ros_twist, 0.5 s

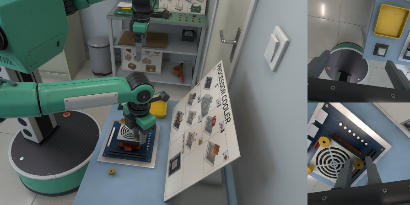R 697 -225 79, 0 -1 -100, 89 -46 1, 27. L 560 94 225, 0 0 -100, 26 -97 0, 110. Camera 909 -684 675, -26 71 -66, 93 37 4

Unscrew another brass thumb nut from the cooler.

right_twist: {linear: {x: 0.000, y: 0.000, z: 0.000}, angular: {x: -0.02, y: 0.01, z: 1.69}}
right_gripper: {position: 0.009}
left_twist: {linear: {x: 0.000, y: 0.000, z: 0.000}, angular: {x: 0.00, y: 0.00, z: 0.00}}
left_gripper: {position: 0.110}
